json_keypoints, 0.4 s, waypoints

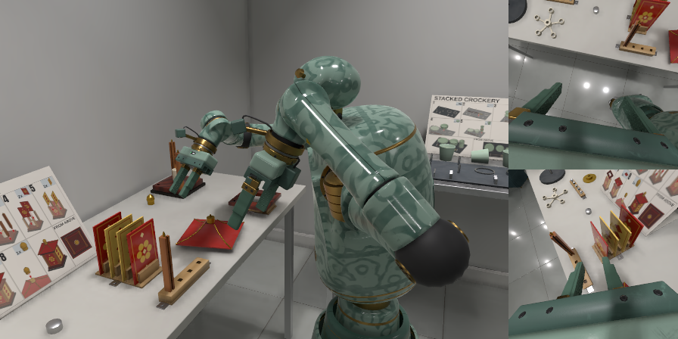R 534 31 225, 44 54 -72, 78 -63 1, 33. L 306 375 328, 43 0 -90, -32 -93 -16, 110. Base. Camera 237 1046 649, 8 -94 -33, -100 -8 -2
{"right": {"points": [481.5, -33.2, 311.0, 513.4, 48.0, 224.4, 554.9, 14.7, 224.8]}, "left": {"points": [254.3, 374.5, 436.6, 285.4, 313.9, 318.3, 327.3, 435.2, 338.6]}, "base": [0.0, 0.0, 0.000]}

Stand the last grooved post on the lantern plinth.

{"right": {"points": [492.1, 79.9, 308.8, 497.6, 164.8, 220.1, 547.0, 145.0, 220.2]}, "left": {"points": [254.3, 374.7, 436.6, 285.4, 313.9, 318.4, 327.4, 435.3, 338.6]}}
